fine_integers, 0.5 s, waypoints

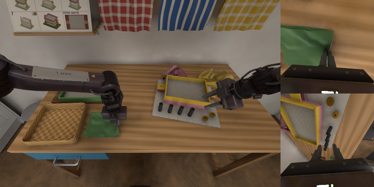R 480 -298 169, 31 42 -85, -94 0 -34, 36. L 459 119 19, 0 3 -100, 1 -100 -3, 4. Base. Head 0 47. Camera 135 -2 596, 68 0 -73, 0 -100 0
48042,-29850,16933,-19076,17581,821,3571,45911,11948,1887,-31112,-107,-43,424,0,0,0,-8,8198

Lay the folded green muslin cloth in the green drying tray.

48029,-29861,16950,-19082,17581,804,3571,45889,12561,4848,-31332,-118,-31,0,0,17,-4,-5,8202
